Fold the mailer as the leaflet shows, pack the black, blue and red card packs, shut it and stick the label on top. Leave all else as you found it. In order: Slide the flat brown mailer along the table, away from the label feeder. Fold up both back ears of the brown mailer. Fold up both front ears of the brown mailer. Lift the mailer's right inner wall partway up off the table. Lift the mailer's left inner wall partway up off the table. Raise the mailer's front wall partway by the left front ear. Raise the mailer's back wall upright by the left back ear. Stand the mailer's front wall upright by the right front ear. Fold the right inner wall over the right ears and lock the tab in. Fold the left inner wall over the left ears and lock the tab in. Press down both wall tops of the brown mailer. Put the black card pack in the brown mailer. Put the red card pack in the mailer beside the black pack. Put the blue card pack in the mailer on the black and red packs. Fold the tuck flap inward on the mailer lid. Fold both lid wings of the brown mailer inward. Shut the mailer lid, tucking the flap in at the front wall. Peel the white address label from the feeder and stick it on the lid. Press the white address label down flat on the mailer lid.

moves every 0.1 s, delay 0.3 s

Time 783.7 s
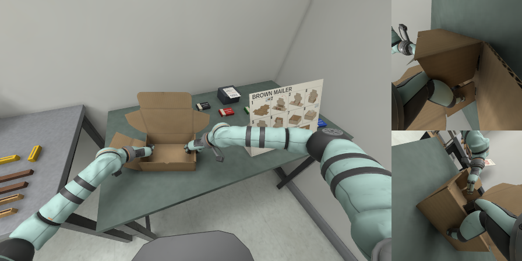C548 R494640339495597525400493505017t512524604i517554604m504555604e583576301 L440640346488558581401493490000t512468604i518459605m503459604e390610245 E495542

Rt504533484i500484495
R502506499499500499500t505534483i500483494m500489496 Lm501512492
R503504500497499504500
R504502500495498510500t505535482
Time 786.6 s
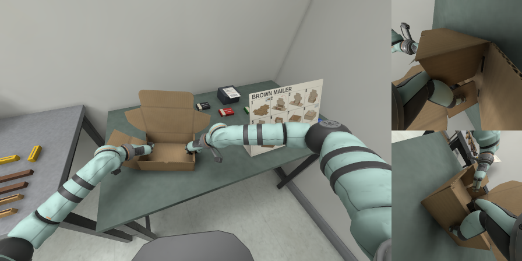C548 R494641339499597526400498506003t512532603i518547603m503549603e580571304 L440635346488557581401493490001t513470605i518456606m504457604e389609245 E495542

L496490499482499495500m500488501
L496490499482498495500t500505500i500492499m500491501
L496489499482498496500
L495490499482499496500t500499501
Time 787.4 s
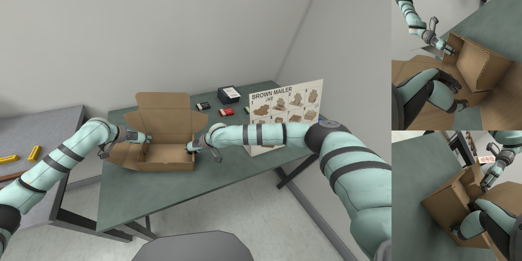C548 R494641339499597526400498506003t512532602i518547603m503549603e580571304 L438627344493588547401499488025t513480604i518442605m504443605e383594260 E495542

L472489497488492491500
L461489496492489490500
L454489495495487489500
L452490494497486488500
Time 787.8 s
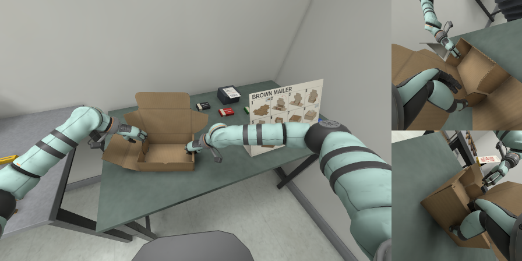C548 R494641339499597526400498506003t512532602i518547603m503549603e580571304 L432623342502598519402506482025t513479604i518442606m504442605e382587265 E495542

L452491494498486488500
L454496495499487487500
L458503496502489486500
L466514497505492486500
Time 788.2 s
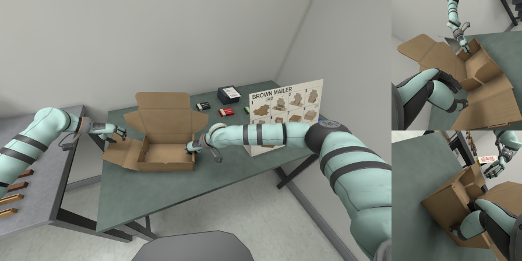C548 R494641339499597526400498506003t512532602i518547603m503549603e580571304 L412618340517598514410521462025t513479604i518442606m504442605e375584257 E495542

L476523498507494486500
L489529499509496487500
L499530499508498489500
L502519499505499494500
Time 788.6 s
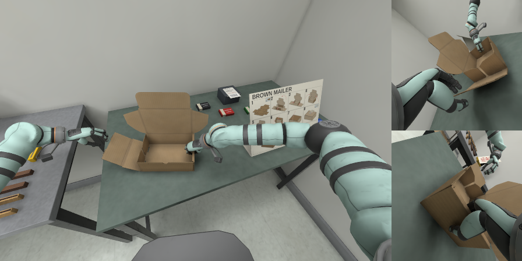C548 R494641339499597526400498506003t512532602i518547603m503549603e580571304 L396622338535591522423541451025t513479604i518442606m504442605e373588249 E495542

L502506500
L501499500500500500500
hold
L501499500
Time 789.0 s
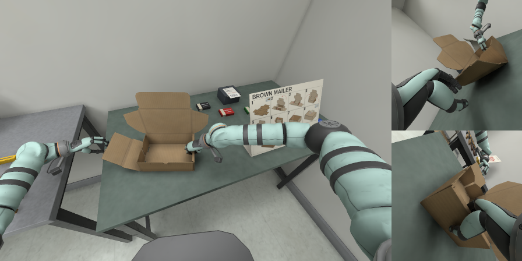C548 R494641339499597526400498506003t512532602i518547603m503549603e580571304 L394632338546583532432556453025t513479604i518442606m504442605e379597248 E495542

L503498500500501500500t500503500i500497499m500497500
L512495500502506497500t500508500i500492499m500492500
L523492500503511494500t500514500i500487500m500487500e513508513
L529489501503512494500t500513500i500487500m500487500e516509516
L531488501502513495500e516507516
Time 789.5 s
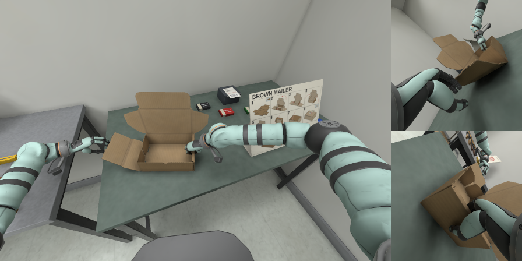C548 R494641339499597526400498506003t512532602i518547603m503549603e580571304 L395632338547583531431556454025t513480604i518442606m504442605e379598249 E495542

Rt507529483i499486493 L532490501502513496500e515504518
L532493501502514496500m500497500e517503519
L532495501501515496500e520501524
L533497501501516496500e523499527
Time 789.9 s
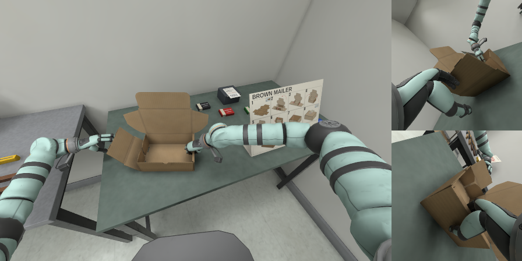C548 R494641339499597526400498506003t512532602i518547603m503549603e580571304 L407628338559577525430564469053t512493604i518428605m504428605e385601255 E495542

L532498501501514496500m500500501e523499524
L529498501500511498500m500501500e518499518
L526499501500506500500
L524501500500502503500
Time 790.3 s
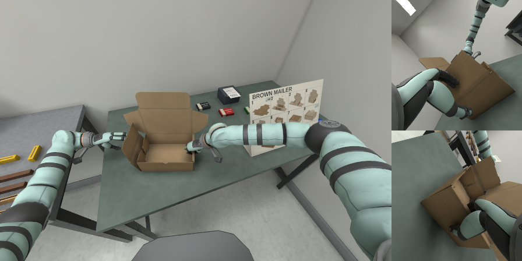C548 R494641339500597526400498506003t512532602i517547603m503549603e580571304 L421626338568572513429569487056t512495604i518427605m504425605e394602264 E495542

L523504499499500508500i500498501
L522507499499500512500
L517507500501499515500i500497500
L512506500503499517500i500499500
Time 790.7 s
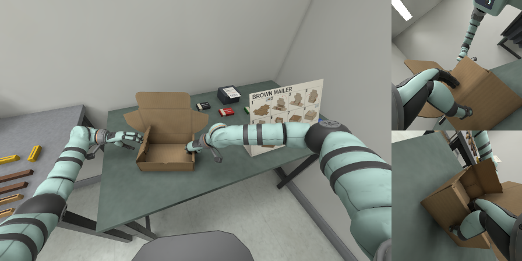C548 R494641339500597526400498506003t512532602i517547603m503549603e580571304 L433626339569572506428569494055t512495604i518429605m504426605e400603268 E495542

L508505499504499517500
L506504499505499517500
L505505499506499517500m500500501
L505507499506498517500
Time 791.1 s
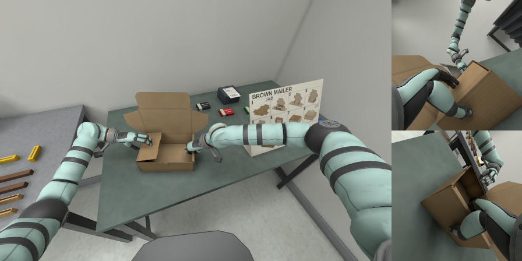C548 R494641339499597526400498506003t512532602i517547603m503549603e580571304 L440629339552585507415552495056t512495604i518426605m504427605e400605265 E495542

L505508499506498517500i500501500
L504509499506497517500m500501500
L503513499506497516500
Ri500487494 L503515499505497514500
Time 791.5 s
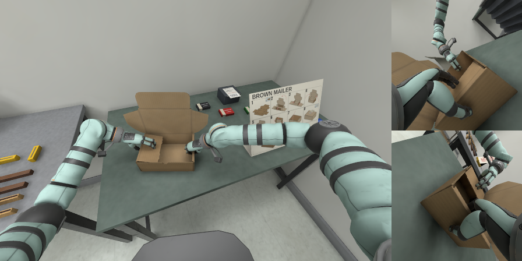C548 R494641339499597526400498506003t512532602i517547603m503549603e580571304 L441632339527595516404528496057t512495604i518426606m504426605e399607263 E495542

L502510499503498509500i500501500
hold
Li500502500
Lt501499500
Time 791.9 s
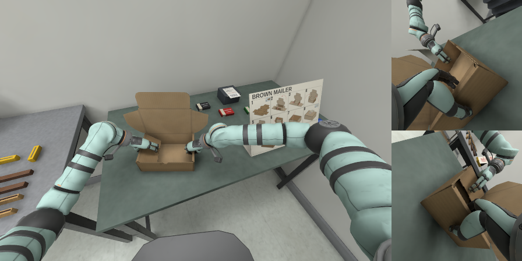C548 R494641339499597526400498506003t512532602i517547603m503549603e580571304 L442637339505597524400507494056t512495604i518426606m504427606e399609260 E495542

Li500500499m500503500
L499501500i500499500m500505500
L498502500m500505500
L497503500t500492500i500506500m500502499
L497503499
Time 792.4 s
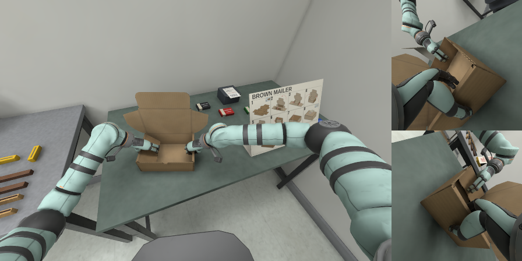C548 R494641339499597526400498506003t512532602i518547603m503549603e580571304 L442639338500597526400502493056t513495604i518426605m504428606e399609260 E495542

L497502499t500492500i500506500m500502499
L497501500t500494500i500506500m500504500
L496500500500500499500t501495500i500506500m500504500
L496499500499500498500t501495500i500506500m500504500
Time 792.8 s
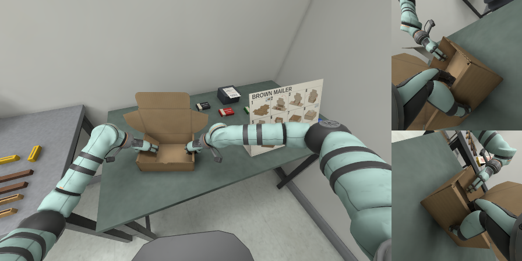C548 R494641339499597526400498506003t512532602i518547603m503549603e580571304 L441640338500597526400502493049t513491604i518428605m504429605e399609260 E495542

L496498500498501496500t500495500i500506500m500504500
L496497500498502494500i500506500m500505500
L495497500498502493500t500496500i500506500
L495497500497502492500t500495499i500506500m500504500
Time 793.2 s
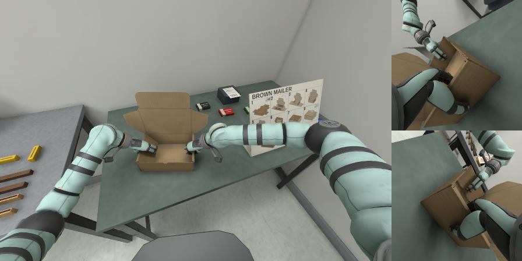C548 R494641339499597526400498506003t512532602i518547603m503549603e580571304 L440641338503597525400504493041t513486604i518432605m504433605e399609259 E495542

L495498500497501492500t500495499i500506499m500504499
L495498500498501493500t500495499i500506499m500504499
L496498500498501494500t500495499i500507499m500505499
L496498500498501496500t500495499
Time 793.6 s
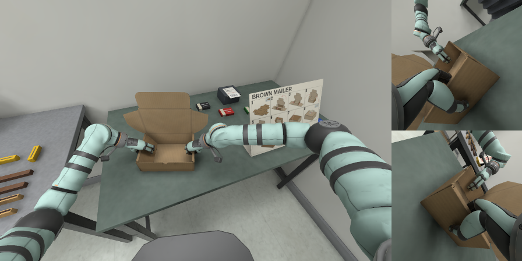C548 R494641339499597526400498506003t512532602i518547603m503549603e580571304 L439640338513597521401514495035t513482604i518435605m504435605e398608260 E495542

L496498500499501497500t500494499i500507499m500505500
L496498500499500498500t500494499i500507499m500505500
L497498500499500498500t500493499i500508499m500505499
L498498500499500498500t501493498i499509498m500506498
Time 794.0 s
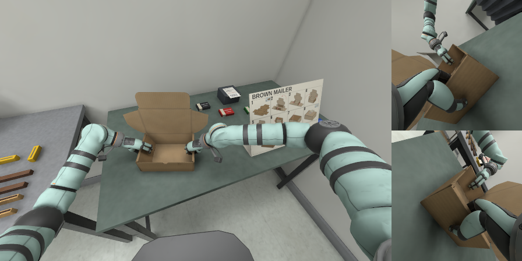C548 R494641339499597526400498506003t512532602i518547603m503549603e580571304 L437640338523596517403524496025t513477603i518439605m504439605e398608261 E495542

Ri498486494m501490496 L499498500499500498500t501492498i499510498m500507498
L499498500499500498500t501491497
L499498500499500498500t501489497i500510497m500507498
L499497499500501498500t501487496i500511497m500507498
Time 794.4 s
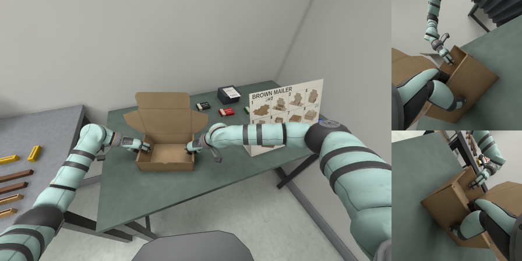C548 R494641339499597526400498506003t512532602i518548603m503549603e580571304 L437639338526595516404526496020t513473603i518442605m504441605e398607262 E495542

hold
L500498500500500500500t502485495i499512497m500508498
L501500500502498505500i499513496
L502502499504497510500t502483494i499514496m500509497
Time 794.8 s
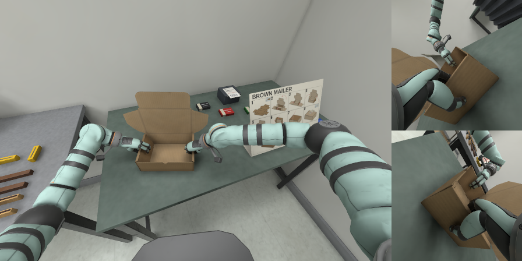C548 R494641339499597526400498506003t511532602i515548603m503549603e580571304 L436639338529595515405530497018t513473603i518443605m503442605e398607262 E495542

L502503498504498512500t502481493i500514496m500509497
L502505499504498513500t503480492i500515495
L502508499504497513500t503479492m501509497
L501509499504497512500t503477491i499515495e504507495
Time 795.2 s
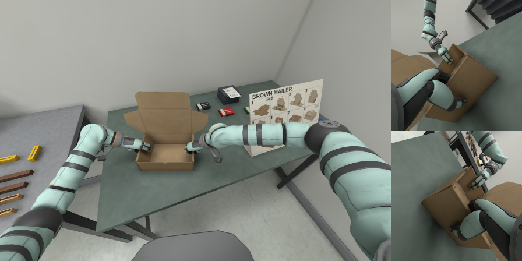C548 R494641339499597526400498506003t511533602i515548603m503549603e580571304 L437639339519596519402520495017t512473603i517444605m503443605e398607261 E495542

L500509499502499508500i499516494m501509497
Rt506528484i502486494m502489495 Lt503475489i499517494m500510497
hold
Lt504473488i500517494
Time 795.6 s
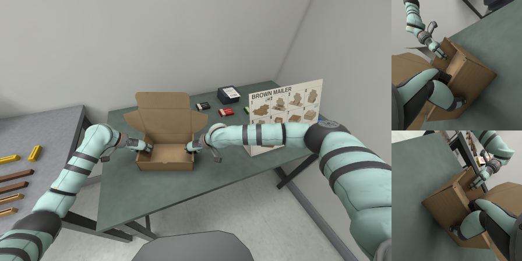C547 R493641339499597526400498506003t511533602i515548603m503549604e580571304 L437640339502596526400504493017t512475604i517445604m503444604e397609260 E495542

L498508500499500500500
L497506501497501496500t505471487i501519494m501511497
L496503501495502491500t505470486i500519493
L496501501495502488500
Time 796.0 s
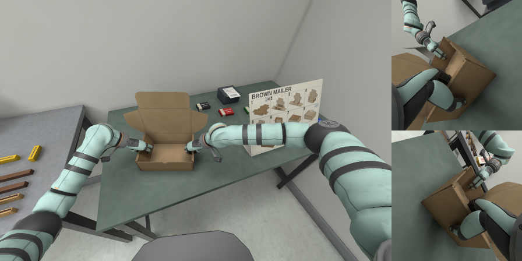C548 R493641339499597526400497506003t512533602i517548604m505549604e580571304 L437640339502596526400503493017t512475604i516446604m503445604e398609259 E495542

L496500500495502487500t504469485i499521491m500512495
L497497501495502487500
L497495501495502488500t505470485i501523490m501514494
L499495500497502492500t504473488i499521492m501513495
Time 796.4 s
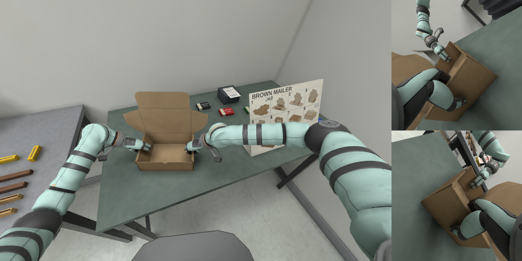C548 R494641339499597526400498506003t512533602i517548603m505549604e580571304 L437639338517597520402518495016t512473603i515445604m503444605e398608260 E495542

L501498499500501498500t503482493i499514495m501509497
L503501499502499505500t503480491i500513494m500507497
L504503499504498511500t504478489i501513494
L505503499505497513500t504475487i500515493m500507497
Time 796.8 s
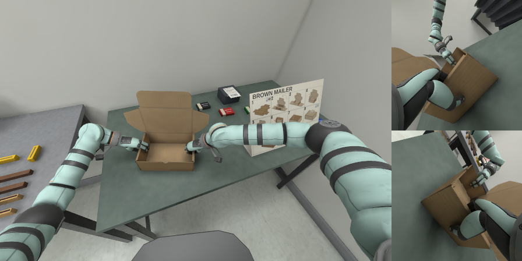C548 R494641339499597526400498506003t512533602i518548603m505549604e581571303 L436638338531594514405531497005t512468602i516452603m504450603e399606262 E495542

Rt507528484m499490495 L505504498505497513500
L505505498505498513500t504472485i499517492m501509496
L505506499504498512500
L504506500502498508500
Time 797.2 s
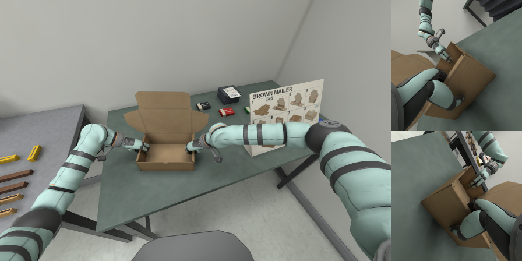C548 R494641339500597526400498506003t512533602i518548603m505549604e581571304 L436640338515597521401516495004t512468602i517453603m503451603e398608260 E495542

Li499515493m500508497
hold
hold
Rt503515494i500493498m500494498 Lt502484494i495509496m500504499
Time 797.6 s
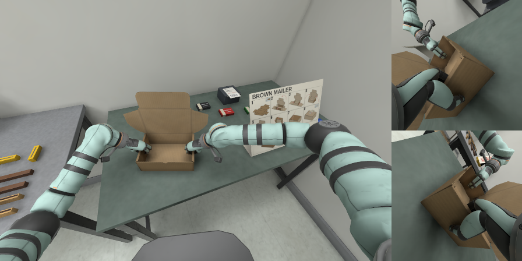C548 R494641339499597526400498506003t512533602i518548603m504549604e580571304 L436640339501597526400503492004t512469602i518454602m504452603e397608259 E495542

Rt499500500i500499500m500499500 L502506499500501500500t499500500i496501500m501500500
Rt500499500i500501500m500501500 Lt500501500i498499500m500499500
Rt501499500i500502500m500502500 Lt501501500i500498500m500498500
R501501500t501499500i500502500m500502500 Lt501500499i500497500m500497500
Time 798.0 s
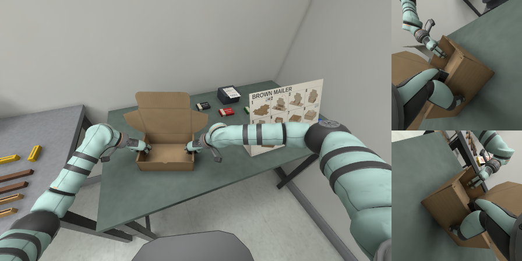C548 R494641339499597526400498506003t512532602i518548603m504549604e580571304 L436640339500597526400502492004t512470603i523455603m504453603e397608259 E495542

Rt501498500i500503500m500503500 Lt501501499i500497500m500496500
Rt500492501i500506501m500506501 Lt501505500i499492501m500494501
Rt501490501i500507501m499505501 Lt501507502i499492502m499494502
Rt500493501i500504501 Li498494502
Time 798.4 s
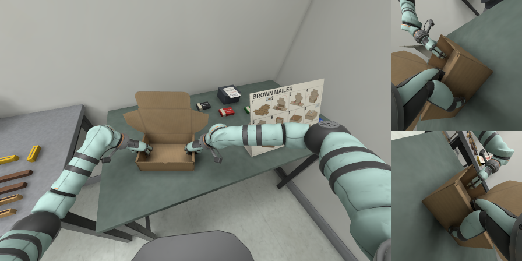C548 R494642338500597525400498506009t512530603i518551604m504552604e580572303 L437642338500597526400502493010t512473603i520452603m504450603e398609258 E495542

Lt500503501m499497501
R500498499 L500498499i499499500
R500496499 L501496499i499499500
R500487498499499500500i500501500 L501487499498500500500
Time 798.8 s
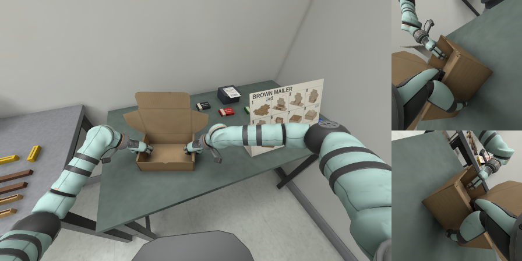C548 R494642339500597526400498506022t512522604i518557605m504557605e580572303 L437642338500597526400502493022t512479604i519444605m504444605e398609258 E495542

R501475498495498500500 L500475499495501501500
R500468498493498499500 L500468499493503501500
R500465498492498499500 L500465499492503500500e494479520
R501471498493499500500 L498471499494502500500e496483515
